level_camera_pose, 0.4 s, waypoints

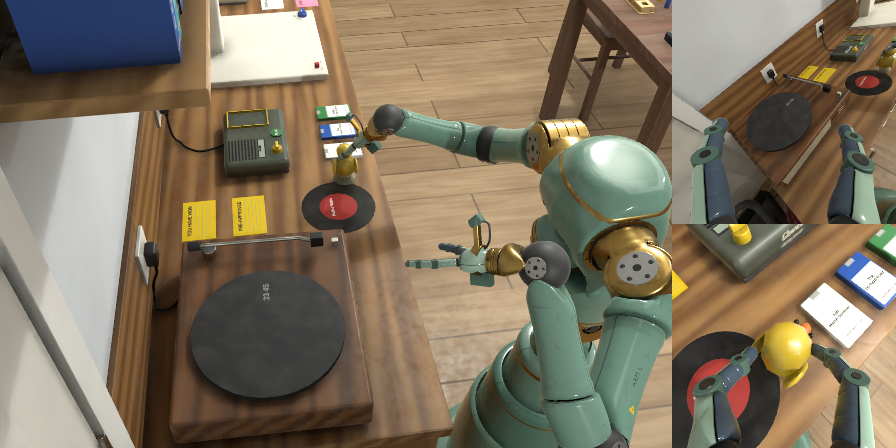R 24 970 1212, -51 79 35, 55 0 83, 41, tips 0 -27 96, 0 25 97. L 136 711 645, -80 38 46, 59 39 70, 83, tips 0 50 96, 0 -49 97. Camera 1053, 0 71 71, 100 0 0
R506742553449579535555500583041t500500500i500500500 L534678411420538546559539570083t500500500i500500500

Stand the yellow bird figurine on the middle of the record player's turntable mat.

R506742553449579535555500583022t500514497i500479493
